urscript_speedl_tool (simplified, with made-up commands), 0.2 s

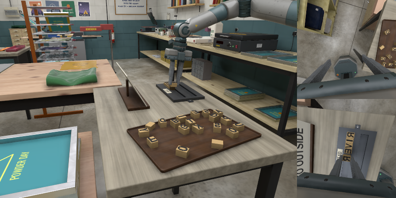R 130 307 1054, -12 99 -4, 95 12 27, 31. L 364 143 316, 0 100 0, -64 0 77, 128. Base. Camera 361, 0 35 94, 100 1 0

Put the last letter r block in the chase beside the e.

right: speedl(in_tool([0.000, 0.009, 0.040, 0.00, 0.00, 0.00]), a=5)
right: rq_move(253)
left: speedl(in_tool([0.000, 0.000, 0.000, 0.00, 0.00, 0.00]), a=5)
left: rq_move(0)
set_base([0.000, 0.000, 0.00])
